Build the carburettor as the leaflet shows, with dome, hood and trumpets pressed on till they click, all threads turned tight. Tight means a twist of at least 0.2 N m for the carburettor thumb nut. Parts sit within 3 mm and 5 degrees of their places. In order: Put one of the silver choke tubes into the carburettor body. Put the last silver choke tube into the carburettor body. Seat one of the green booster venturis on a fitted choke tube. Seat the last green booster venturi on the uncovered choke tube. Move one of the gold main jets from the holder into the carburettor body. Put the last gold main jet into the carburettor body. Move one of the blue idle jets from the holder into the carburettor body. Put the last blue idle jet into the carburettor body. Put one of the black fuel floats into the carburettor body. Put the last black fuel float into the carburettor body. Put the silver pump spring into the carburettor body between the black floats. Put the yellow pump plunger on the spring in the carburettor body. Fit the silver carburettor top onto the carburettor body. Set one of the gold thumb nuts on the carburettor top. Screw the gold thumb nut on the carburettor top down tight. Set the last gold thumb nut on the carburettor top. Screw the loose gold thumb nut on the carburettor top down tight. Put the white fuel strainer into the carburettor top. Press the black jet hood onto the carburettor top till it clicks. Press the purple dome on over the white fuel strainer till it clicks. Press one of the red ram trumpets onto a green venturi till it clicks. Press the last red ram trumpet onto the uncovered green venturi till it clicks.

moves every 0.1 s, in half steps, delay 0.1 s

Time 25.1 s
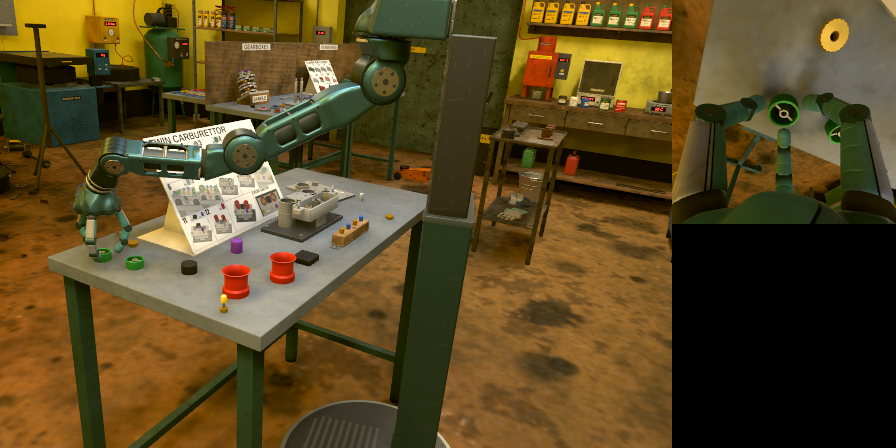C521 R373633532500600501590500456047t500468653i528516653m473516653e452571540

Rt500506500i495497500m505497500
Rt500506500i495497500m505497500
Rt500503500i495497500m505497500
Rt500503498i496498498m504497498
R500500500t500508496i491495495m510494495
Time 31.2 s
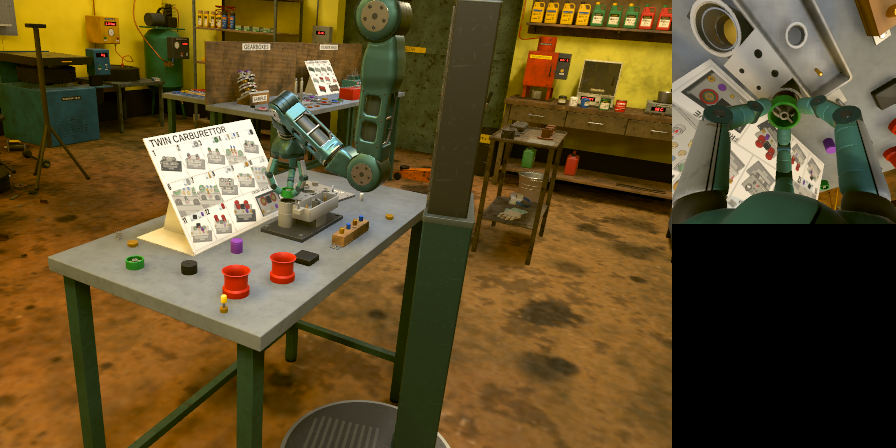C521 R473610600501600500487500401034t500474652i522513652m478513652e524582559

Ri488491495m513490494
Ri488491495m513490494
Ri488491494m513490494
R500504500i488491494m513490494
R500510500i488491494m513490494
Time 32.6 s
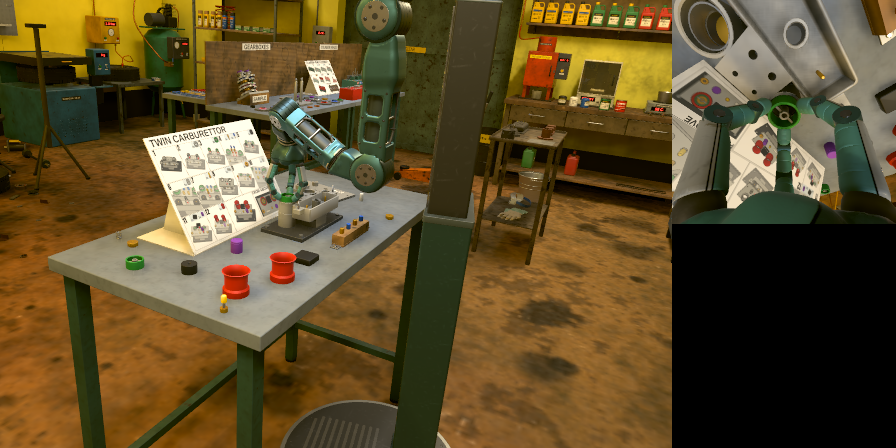C521 R473614600500600500487500401034t500474652i522513652m478513652e526582558

R500500500t500504499i496497499m504497499
Rt500499500i501500500m499500500
Rt500499500
Rt500498500i501501500m499501500
Rt500498500i502501500m498501500
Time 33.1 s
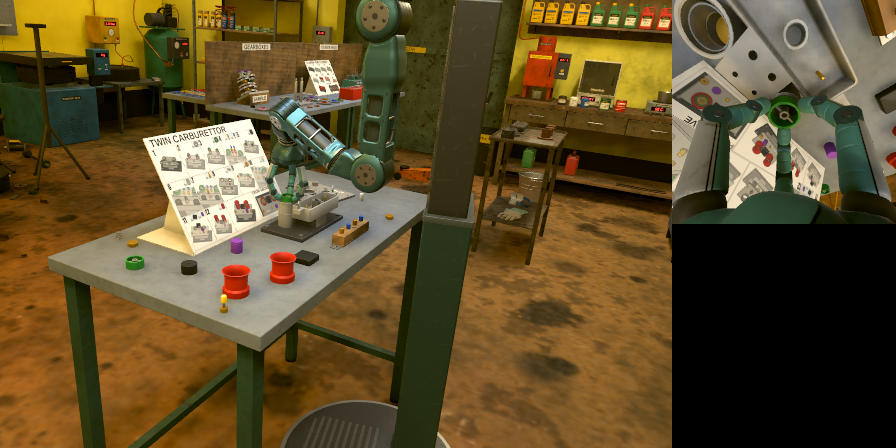C521 R473614600500600500487500401038t500473653i524514653m477513653e526582558

Rt500495500i504503500m496503500
Rt500490500i509505500m491505500
Rt500490500i509505500m491505500
hold
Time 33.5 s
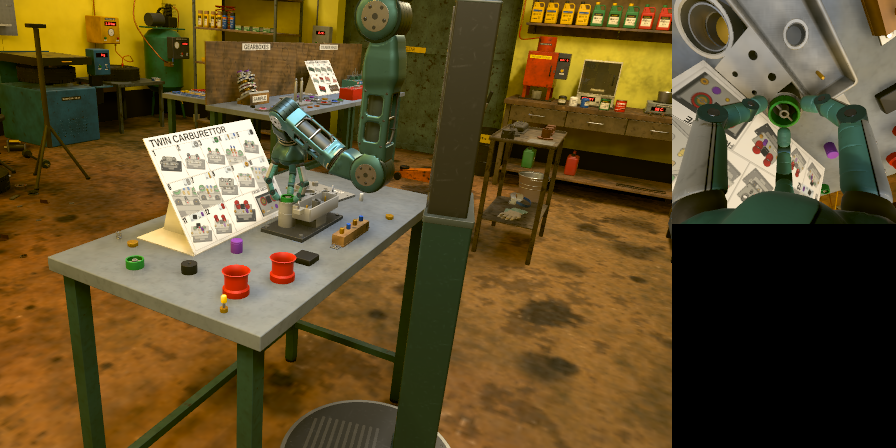C521 R473614600500600500487500401048t500467653i528516653m472516653e526582558

hold
hold
R500498500
R494482493500496500500
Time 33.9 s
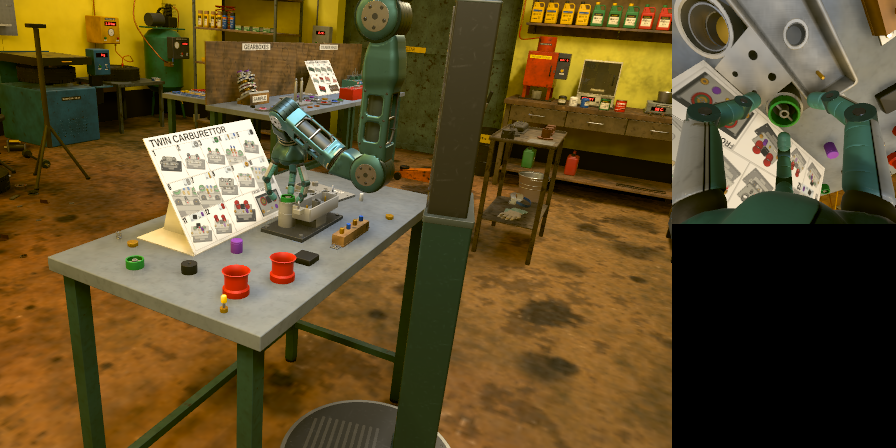C521 R473614600500600500487500401062t500460653i534520653m466520653e526582558

R486464486500490500500
R465460468500480500500
R446464448500470500500
R436468436500462500500
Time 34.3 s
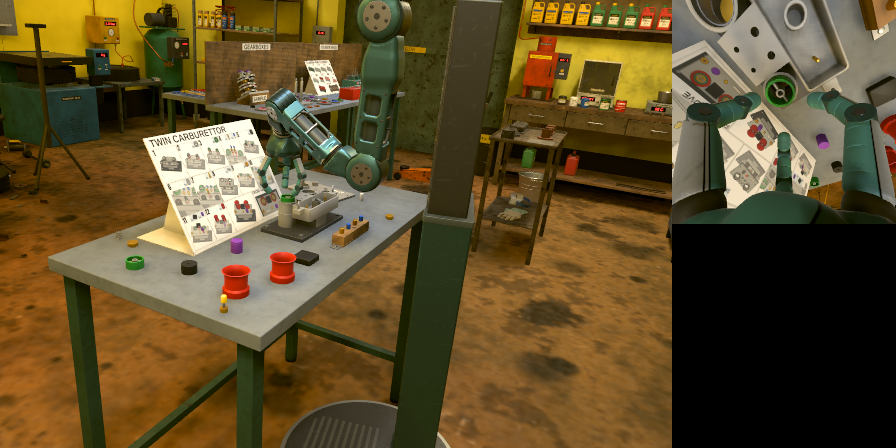C521 R469607595500600500497501400063t500460653i534520653m466520653e523582559

R432472435498460499500
R432474435498460499500
R432474435498460499500
R432472435499460502500
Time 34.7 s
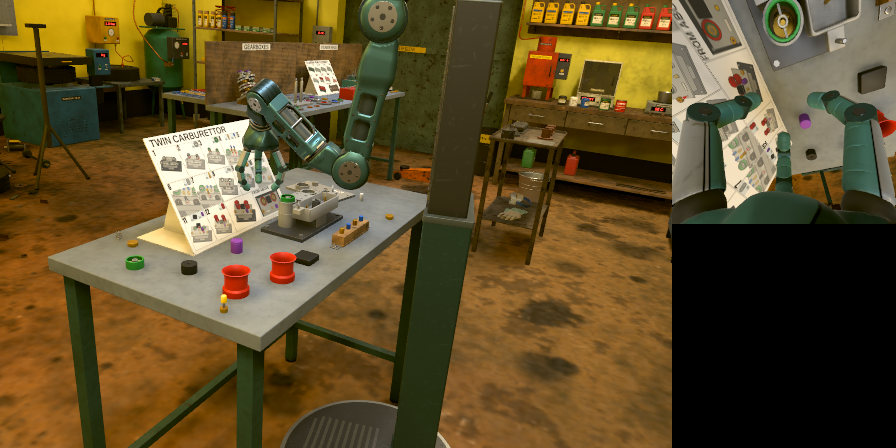C521 R453600580501600501530500404063t500460653i534520653m466520653e511581559

R433472437499462502500
R434472435497462501500
R432474435498460499500
R432474435500460500500
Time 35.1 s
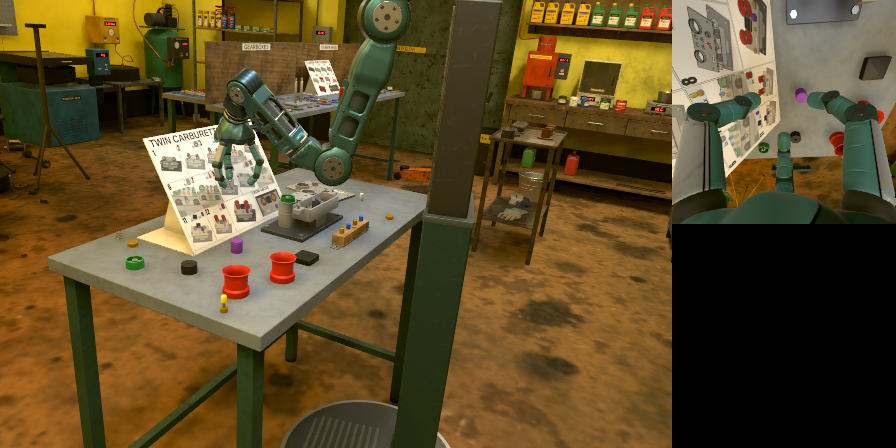C521 R440595568500600500552500415063t500460653i534520653m466520653e502579557

R432474435499460502500
R432472435497460501500
R434472435498460499500
R434476435499460502500
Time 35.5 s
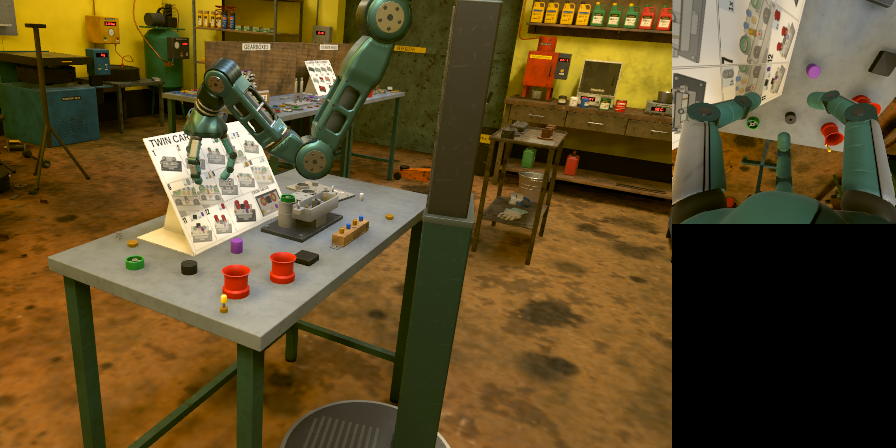C521 R426590555501600500575500433063t500460653i534520653m466520653e490575553

R434486435499462502500
R432512435499462502500
R433540437497460501500
R437564439498462499500
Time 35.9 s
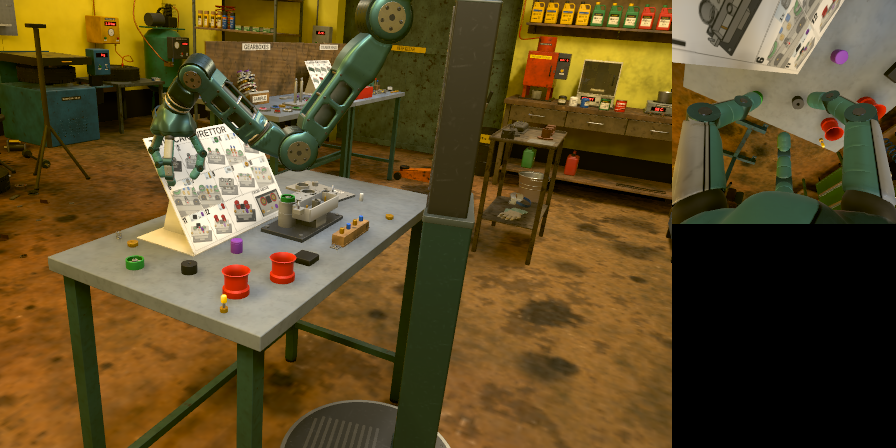C521 R412590541501600501590500457063t500460653i534520653m466520653e481569547

R438574441499464502500
R449588452499470502500
R464600465499478502500
R473606475499484502500
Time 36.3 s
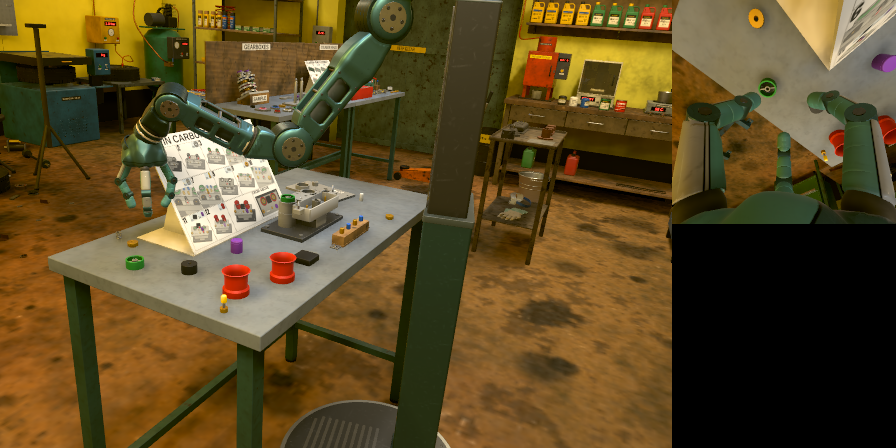C521 R399609529501600501598499482063t500460653i534520653m466520653e477567544

R476602478497486503500
R481584482497488503500
R487562489499492502500
R494534493
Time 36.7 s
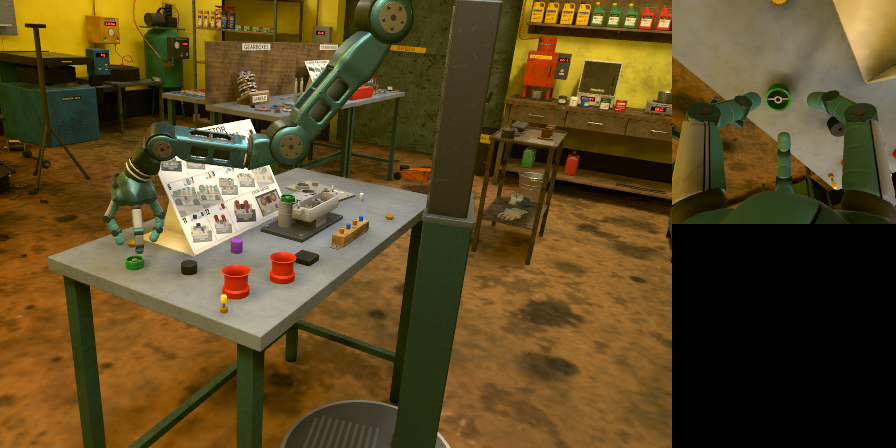C521 R395625525501600500600499490063t500460653i534520653m466520653e476565543

hold
hold
hold
R495512502t500503500i498499500m502499500
